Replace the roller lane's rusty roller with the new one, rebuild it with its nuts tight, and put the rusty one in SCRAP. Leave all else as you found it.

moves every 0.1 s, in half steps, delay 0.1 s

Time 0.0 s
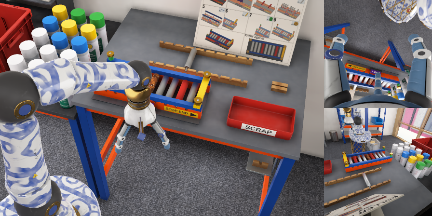C548 R483721417501600500409500541142t500418647i571541647m429541647e429624366

hold
R500494500
R500480500e500482500
R500464500e500464500
R500454500e500454500
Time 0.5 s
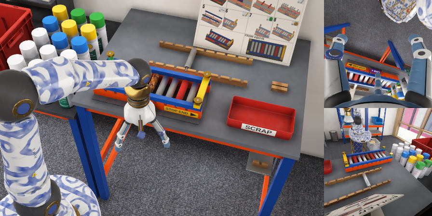C548 R483718417501600501409500541142t500418647i571541647m429541647e429623366

R500456500e500456500
R500466500e502460503
R500482500e502476503
hold
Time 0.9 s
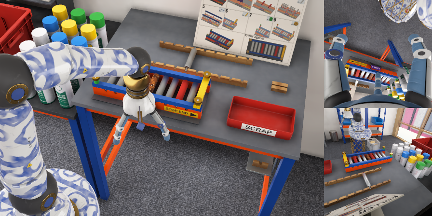C548 R483710417500600500409500541142t500418647i571541647m429541647e429614366

hold
hold
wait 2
B502501500
B508502501
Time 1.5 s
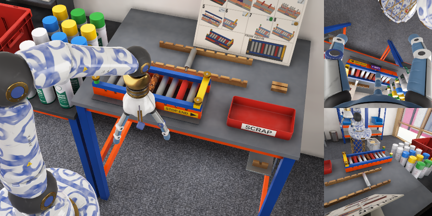C548 R483710417501600500409500541142t500418647i571541647m429541647e429613366

B515503502
B521505502
B527507503
B532508504
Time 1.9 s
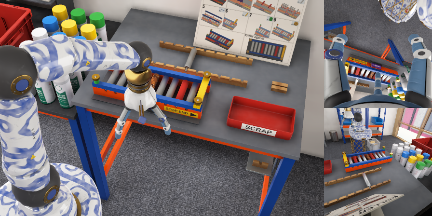C548 R483710422501600501409500540142t500418647i571541647m429541647e430613372

B537509504
B541510505
R500500500 B545511505
B546511505
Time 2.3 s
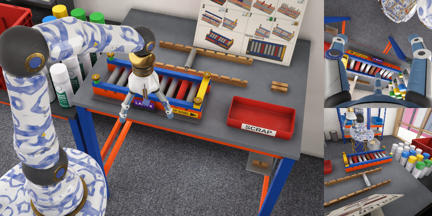C548 R485710439501600501408500539142t500418647i571541647m429541647e432613388

B548512505
B548512506
B547512506
B546511505
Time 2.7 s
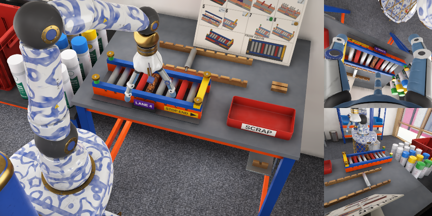C548 R487710461501600500407500538142t500418647i571541647m429541647e435613408

B543510504
B540509505
B535509504
B530508503
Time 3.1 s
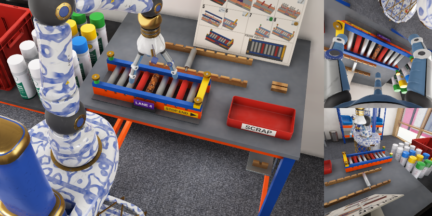C548 R489710481500600500407500536142t500418647i571541647m429541647e438613427

B524506503
B519504503
B513503501
hold
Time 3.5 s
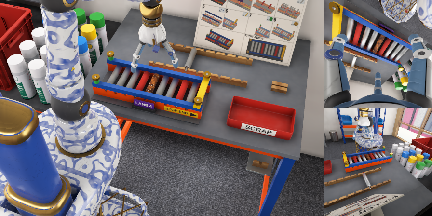C548 R490710492501600500407500536142t500418647i571541647m429541647e439613438

hold
hold
hold
hold
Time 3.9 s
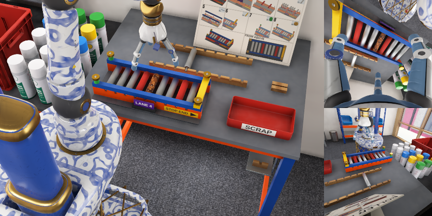C548 R490710494501600501407500536142t500418647i571541647m429541647e439613440

hold
R491504508500528500500t500502500i498499500m502499500
R482506517500558500500t500508500i493496500m507496500
R479508522500570500500t500512500i490494500m510494500
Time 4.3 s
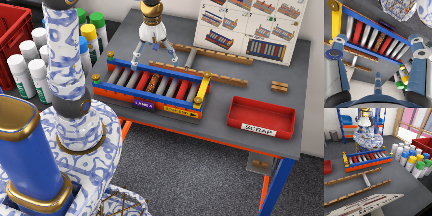C548 R490710494501600501407500537142t500418647i571541647m429541647e439613440

R479508519500570500500t500511500i491495500m509495500
R479508519500570500500t500508500i491495500m509495500
R479508519500570500500t500506500i491495500m509495500
R480510521500570500500t500505500i491495500m509495500
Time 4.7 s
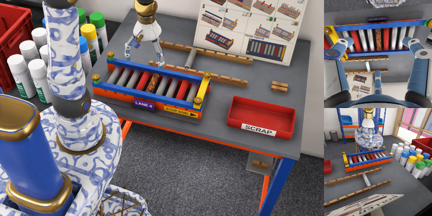C548 R485712499501600500443500582119t500433647i558534647m442534647e439613441

R480510521500570500500t500506500i491495500m509495500
R479508522500570500500t500507500i491495500m509494500
R479508519500568500500t500507500i491494500m509494500
R479508519500568500500t500508500i490494500m510494500
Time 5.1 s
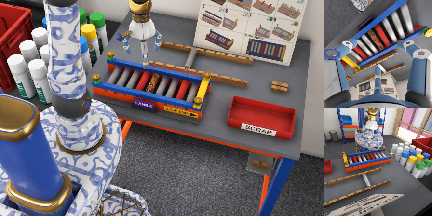C548 R481714503501600500491500600097t500440647i547527647m453527647e439613444

R479508519500570500500t500508500i490494500m510494500
R479508519500570500500t500508500i489494500m511494500
R480508521500570500500t500508500i489494500m511494500
R480508521500568500500t500511499i489494499m511494499
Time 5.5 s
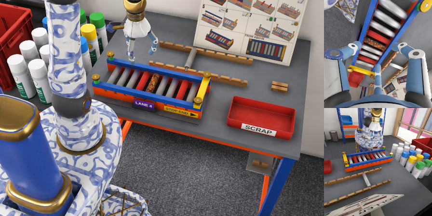C548 R476716507501600499541501591071t500450647i535520647m465520647e439614446

R480508521502570499500t500512499i495497499m506497499
R479508519502570499500t500512500i496497500m504498500
R479508519500570500500t500512500m502499500
R480508521500570500500t500510497i485491494m515491494
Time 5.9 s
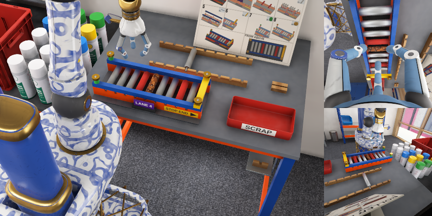C548 R471718511501600499581500559048t500464646i526515646m474515646e439614449

R480508521500570500500t500501500i499500500m501499500
R479508519502570499500t500505499i494497498m505497498
R479508519502570499500t500500502i506504503m494504503
R479508519500570500500t500500501
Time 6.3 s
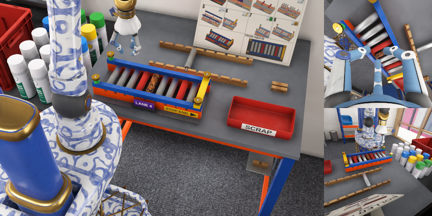C548 R467720516500600499599500511033t500472646i520511645m480511645e439615453

R479508522500570500500
R480510521502570499500i502501500
R481508518502570499500
R479508519500570500500
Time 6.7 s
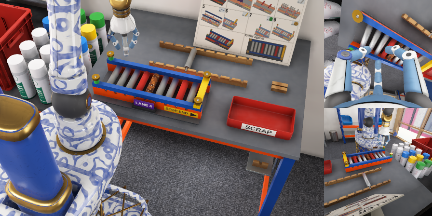C548 R463722520500600499592500460039t500472647i524514647m476514647e437616456

R479510519500568500500
R479510519502570499500
R479510519502570499500
R480510521500570500500
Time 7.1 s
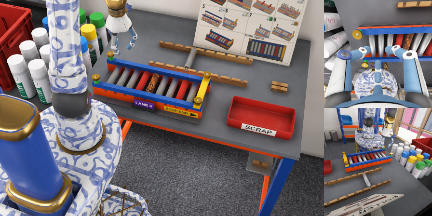C548 R458724524500600500560500420039t500472647i524514646m476514647e436617459

R480510521500570500500
R479510519500568500500
R481512518500568500500
R482512517500564500500
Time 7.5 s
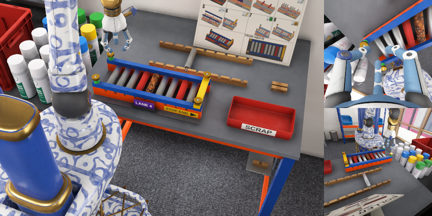C548 R454726528500600500513500401039t500472647i524514646m476514647e433618464

R483512514499558498500e456512525
R485512513499556498500e411524536
R483514514500558500500e373544547
R485512517500562500500e354568555
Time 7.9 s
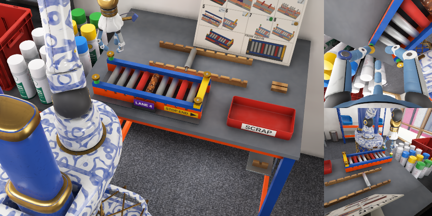C548 R450728531500600499474499404039t500472647i524514646m476514647e423622469

R487512516501560497500e352596559
R488514515501556497500e351632565
R490514514502540499500e391624552
R493516512502520499500e445582533
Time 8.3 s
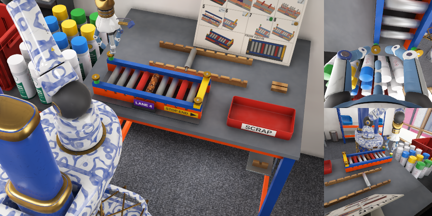C548 R447732534500600499431500428040t500472647i524514646m476514647e392642481

R499514503e480538516
Re497512507
hold
hold
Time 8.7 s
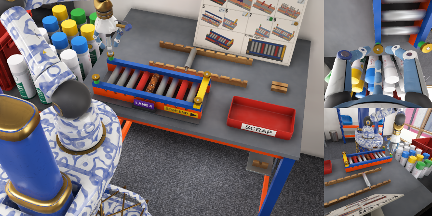C548 R445734536501600500425501434040t500472647i524514646m476514647e384653485

hold
R499514498
R498528497
R499528498
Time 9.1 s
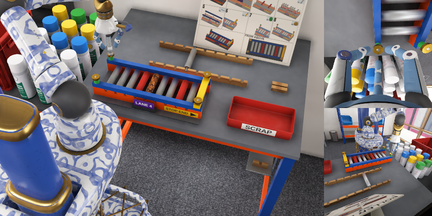C548 R446734536500600500425500434040t500472647i524514646m476514647e384653486

R501522497500498500500
R502516499
R500512500
R500508500
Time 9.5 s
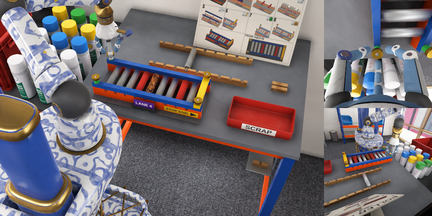C548 R445740535500600500425500434040t500472647i524514646m476514647e384655487

hold
hold
hold
Rt500505500i496498500m505497500
hold
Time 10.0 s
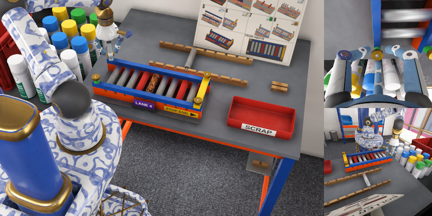C548 R445741536500600500425500433039t500472647i524514646m476514647e384655487

Rt500505500i496498500m505497500
Rt500505500i496498500m504497500
Ri496498500
Rt500502499i498498499m504497498
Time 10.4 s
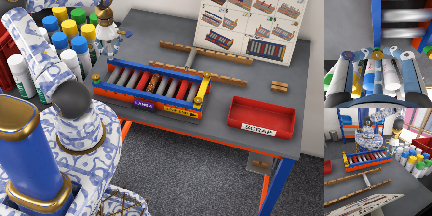C548 R445741536500600500425500433028t500478647i519511647m481511647e384655487

Rt500505497i495497497m508495496
Rt500507496i493496496m510494494
R500498500500474500500t500508497i493496497m510494495
R500498500500430500500i494497498m509494496e512482497
R500498500501398502500i495496498
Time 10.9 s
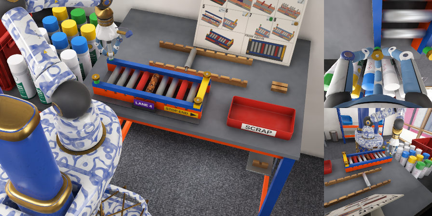C548 R445741536500600500427500432024t500479646i516510645m483511646e384654487

R500498500501386502500i494495497m510494496
R499498498501384502500t500508497i493494496m511494495e527464489
R499498498500384500500t500509496i492493495m512493494
R499498498500386500500t500510496i491493495
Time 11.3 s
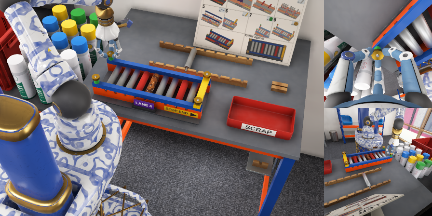C548 R445741536500600500492500400024t500479646i516510645m483510647e390647485

R500498500501384502500
R500498500501384502500
R497498499500386500500e533470488
R497498499500384500500
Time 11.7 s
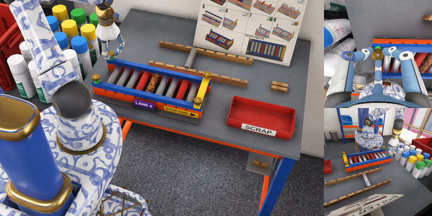C548 R446741536500600500576500435023t500479646i517510645m484510646e397639483

R499498498501384502500
R499498498501384502500e537474490
R499498498501386502500
R498498497500386500500
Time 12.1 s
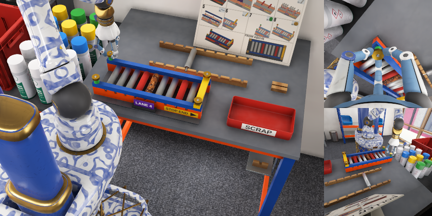C548 R446741536500600500600500504023t500480646i517511645m484511646e405634481

R498498497498386501500
R498498497498384501500i491491495m511491494
R498498497499386503500e533486492
R498500497501386502500
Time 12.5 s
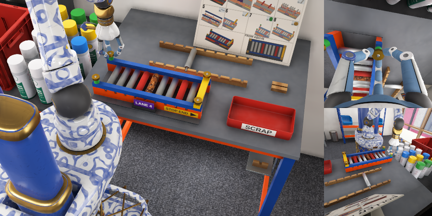C548 R446741536500600500554500584023t500481646i517511645m484511646e413629479

R498500497500384500500
R498498497498384501500
R498500497498386501500
R499500496498386501500e528494495
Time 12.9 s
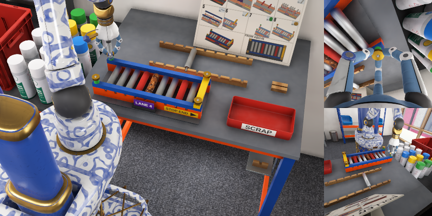C548 R445741536500600500472500596023t500480646i516511645m483511647e420627478

R499498496498386501500
R499500496499384503500
R501500497499386503500i493491495
R501500497500386500500e522496497
